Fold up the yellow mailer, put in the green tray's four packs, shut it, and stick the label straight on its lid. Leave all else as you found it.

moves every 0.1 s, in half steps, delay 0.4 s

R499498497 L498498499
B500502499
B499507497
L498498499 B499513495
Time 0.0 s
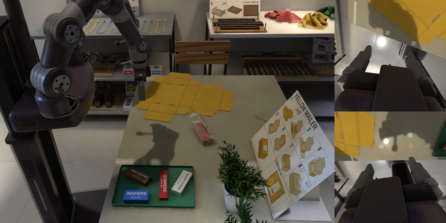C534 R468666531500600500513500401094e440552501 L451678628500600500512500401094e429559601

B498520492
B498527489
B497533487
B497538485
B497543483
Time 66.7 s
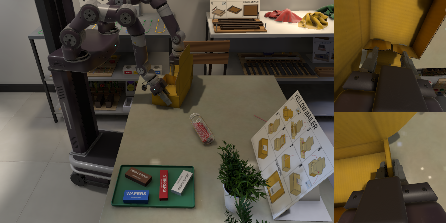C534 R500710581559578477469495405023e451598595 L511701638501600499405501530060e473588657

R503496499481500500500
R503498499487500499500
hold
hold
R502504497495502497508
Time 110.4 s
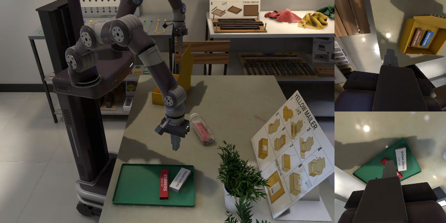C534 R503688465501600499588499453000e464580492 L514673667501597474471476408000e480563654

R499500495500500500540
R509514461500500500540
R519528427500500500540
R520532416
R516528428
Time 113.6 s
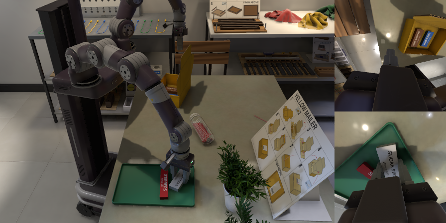C534 R507712448500600500588500453039e469606481 L515673666500597475471476408000e479563654

R468478614502498501500
R465492619502496501500
R464500621502496501500
R464500621503496502500
R464500621503494502500
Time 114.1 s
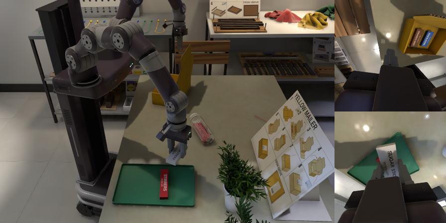C534 R504689461501600499588499453039e464582490 L514673667501597474471476408000e479563654

R465500619502494501500
R465500619502494501500
R463500618502494501500
R464502621503494499500
R465502619503494499500
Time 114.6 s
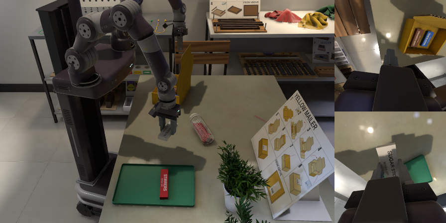C534 R495688494500600499590499457039e463571508 L514673667500597474471476408000e480563654

R466500617503496502500
R469500620503496502500
R480500621503494499500
R495498621503494499500
R513498620503494502500
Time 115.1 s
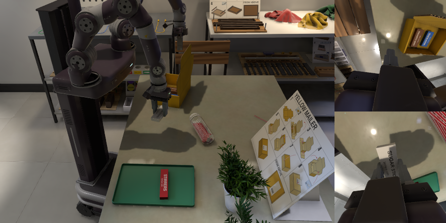C534 R487689527501600498592499462039e461567529 L514673667500597474471476408000e480563654

R528498620503494502500
R535496620504494500500
R536496618
R538496619503496499500
R537500616503498499500
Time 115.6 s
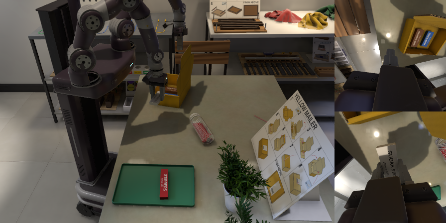C534 R485689560500600498594499466039e459568551 L514673667501597474471476408000e480563654

R536514613
R534534602
R524564568
R511588532
R505580510
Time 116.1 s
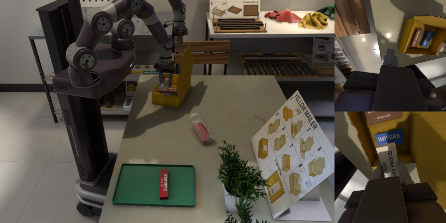C534 R495689593500600499595500470039e460577568 L514673667501597475471476408000e479563654

R502556501
R498528499
R497508498
hold
hold
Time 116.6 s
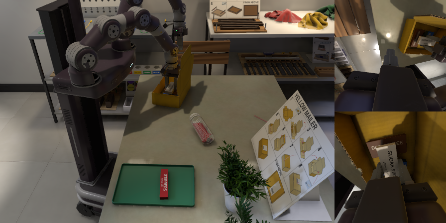C534 R502706608499600499595500470039e465597579 L515673667501597474471476408000e479563653

R498498499500500500513
hold
hold
hold
hold
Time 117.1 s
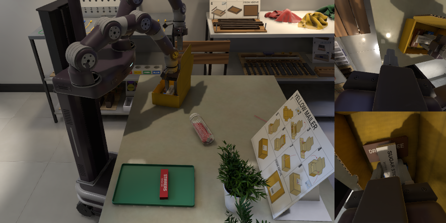C534 R502710608500600500595500470039e466600579 L514673667501597474471476408000e479563654

R498494499
R497482498
R493456500
R487432499
R475420483
R468420460
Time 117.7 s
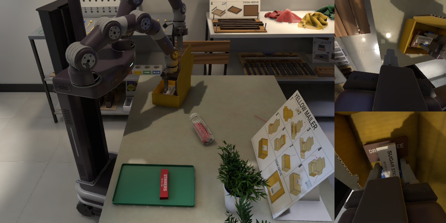C534 R502709608500600500595500470052e466600579 L514673667500597474471476408000e479563654

R468444429
R467474405
R467490396
R468498394
R468500394497506501500
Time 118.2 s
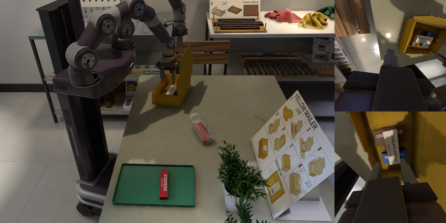C534 R496691603501600501595499470052e461583574 L514673667500597474471476408000e479563654

R467498393497516501500
R467498393497536501500
R469498392497556501496e505478445 Le498500499
R477500392499564502500
R484502392500566500500
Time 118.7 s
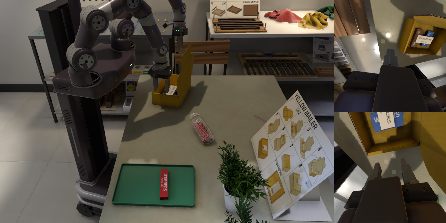C534 R488689574500600501594500467052e458571560 L514673667500597474471476408000e480563654

R492504390497566501500
R500504388497566501500
R505506388497568501500
R507506392497566501500
R511504390497566501500
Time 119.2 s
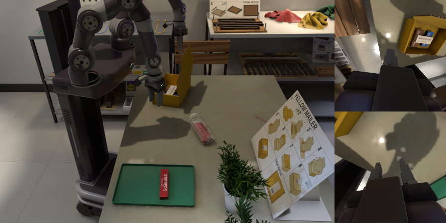C534 R482690545500600501564501423048e459566542 L514673667500597474471476408000e479563654

R509506389497566501500
R509506389498566499500
R509504389498568499500
R508504390497566501500
R509506389497566501500
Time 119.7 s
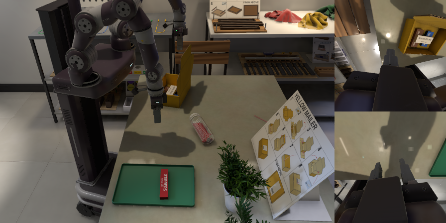C534 R484691515500600501506501400048e462568521 L514673667501597474471476408000e479563654

R511506390497568501500
R509506389497566501500
R509506389497566501500
R511506390498568499500
R510506391498566499500
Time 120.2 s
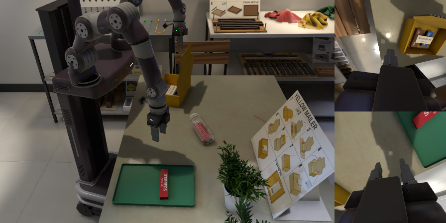C534 R487693485500600501445501417048e461572502 L514673667501597474471476408000e479563654

R508504397497566501500
R508504414497566501500
R507504431498562499500
R502500462498538499500
R498498487498514499500
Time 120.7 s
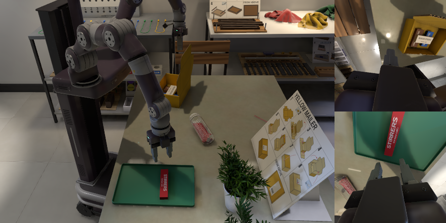C534 R490695455500600501406500465048e459581486 L514673666501597474471476408000e479563654

hold
hold
hold
hold
R498528496 Le496506495
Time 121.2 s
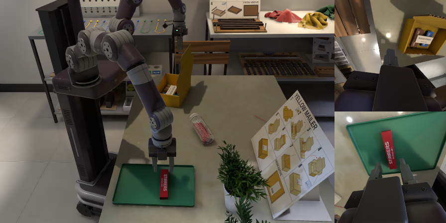C534 R491695443500600501400500501048e458588479 L514673666501597474471476408000e479563654

R497556493
R497568493
R498566496
R497556498
R498540499
R497520501
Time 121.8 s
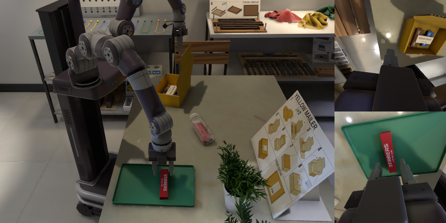C534 R491702443500600501400500501048e459593477 L514673667501597474471476408000e479564653

hold
hold
hold
R499500502500500500460
R499500502500500500460
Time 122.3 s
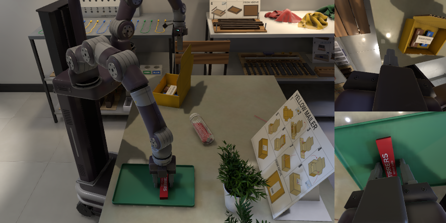C534 R490715442500600501400500501048e461604475 L514673666501597474471476408000e479564653

R500498500500500500460
R498498499500500500490
R497498501500500500490
R497498501500500500490
hold
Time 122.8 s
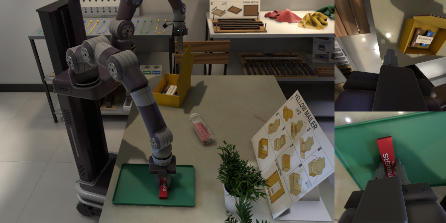C534 R490715442500600500400500501028e461604475 L514673666501597474471476408000e479564653

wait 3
R500458500
R499418502
R498394511
R495392527
R492418563
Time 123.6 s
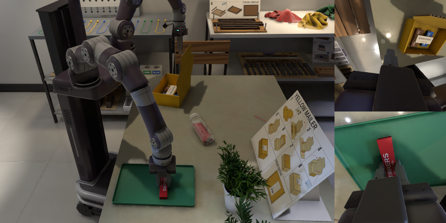C534 R490714442500600501400500501027e461604475 L514673666501597474471476408000e479564653

R489452599
R486478616502502501500
R485492622502506501500
R484498623502508501500
R484500623502508501500
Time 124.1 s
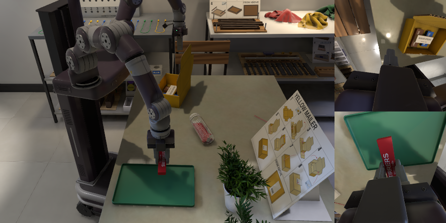C534 R490690452500600499400500501027e457582483 L514673666501597475471476408000e479564653

R484500623503508499500
R485500624503510499500
R484500623502510501500
R485500622503508502500
R485502622504508500500
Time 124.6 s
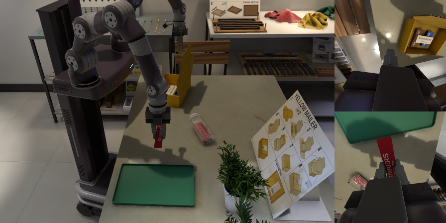C534 R487688486500600499400500507027e457571501 L514673667501597474471476408000e479564653

R485502622503510499500
R484500623503510499500
R485498622503508499500
R492500624504508500500
R501500622504510500500
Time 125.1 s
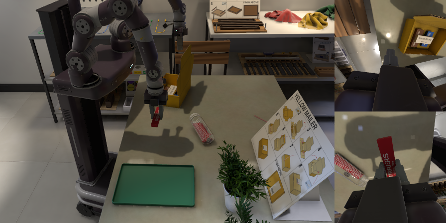C534 R484689520500600499401500515027e459567522 L515673667500597474471476408000e479564653

R515498622503510499500
R526496619504508500500
R532496617504508500500
R536496618503508499500
R538496619
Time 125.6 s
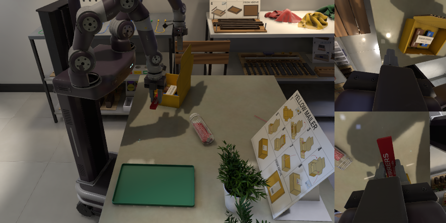C534 R483689554500600498403501524027e458567545 L514673667501597474471476408000e479564653

R538498619503502499500
R537504616
R536516611
R528546580503500499500
R518574548
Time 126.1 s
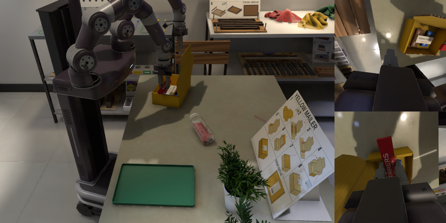C534 R493688586500600499405500530027e459574563 L514673667501597475471476408000e479564653

R508574521
R501556505
R498530499
hold
hold
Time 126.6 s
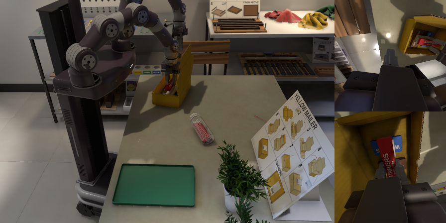C534 R501701608499600499405500530027e463592577 L515673667501597474471476408000e479564653

R498498499
R498498499500500500513
hold
hold
hold
hold
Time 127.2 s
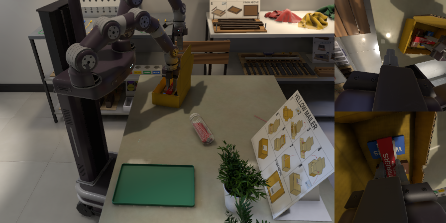C534 R502706609500600500405500530027e465598578 L514673667501597474471476408000e479564653

R498492499
R497484498
R490462501
R486436503500498500500
R486416501499490497500
R486404496498476496485
R491400492496458495500
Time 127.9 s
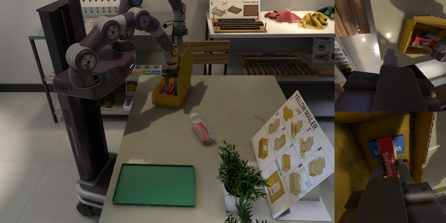C534 R501705608500600500405500530040e465596578 L515673667500597474471476408000e479564653

R497400486494444491500
R500400484492438490500
R503398483490438489500
R501398482489438491500
R504398482486436492500
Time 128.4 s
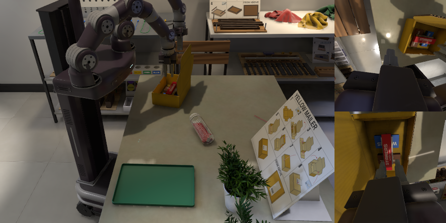C534 R499682608504600499401504512025e457579574 L514673667500597474471476408000e479564653

R512402479485436491500
R526412476485438491500
R550436472484438492500
R570466470481438493500
R569490474479438492500
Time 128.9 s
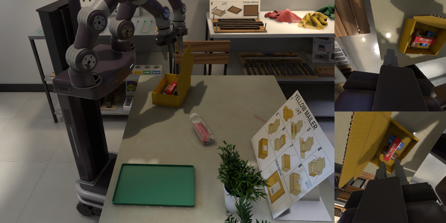C534 R500654604515599496413511453025e447562566 L514673667500597474471476408000e479564653

R555502482481444493500
R530502490487466494500
hold
hold
hold
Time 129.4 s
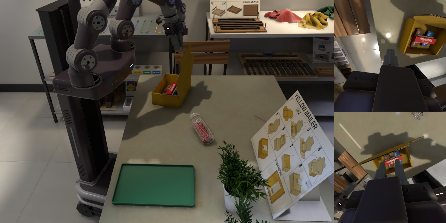C534 R514641597526596492456504410025e448560562 L514673667501597474471476408000e479564653

R499510497
R502520497
R501520498
R497516501
R487512502
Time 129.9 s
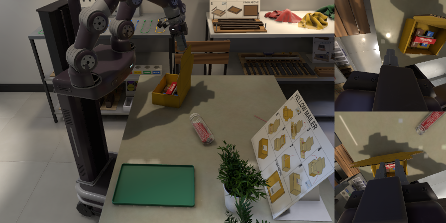C534 R518641596529595490470500405025e449561562 L514673667501597474471476408000e479564653

R479512504
R477518503
R476522504
R471524506
R466526505
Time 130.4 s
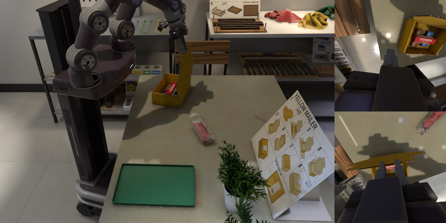C534 R518645596530595490470500405025e450562563 L514673667501597474471476408000e479564653

R463532508
R460540508
R461552507
R467556504
R477562500
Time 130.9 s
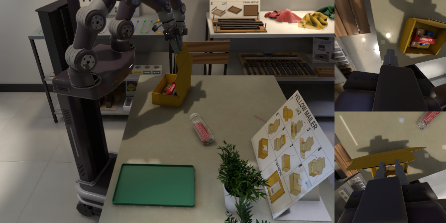C534 R510646598531595490469500405026e446561563 L514673667501597474470476408000e479564653

R485562498
R492540498
hold
R498504496
hold
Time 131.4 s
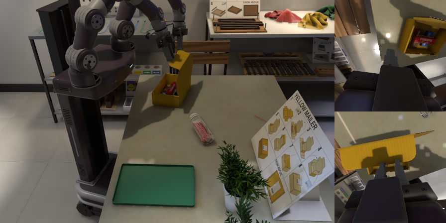C534 R502659601530595491470500405025e445563567 L514673667501597474471476408000e479564653

hold
R471478498500500500475 L523498477
R446454493 L550496456
R452444457505500503500 L563494442
R470448419510500506500 L568496438
